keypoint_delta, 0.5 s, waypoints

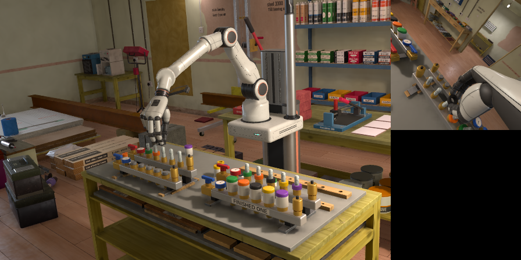R -195 545 1850, 1 100 0, -43 0 -90, 23, tips 21 44 176, 34 90 178, 9 88 178, -15 61 79, -31 59 72. Base. Camera 742, -2 27 96, 100 8 0

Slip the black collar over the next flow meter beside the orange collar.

R501515500493500486506500513t502519494i499489497m499492496r500501500l501499501 B500500500
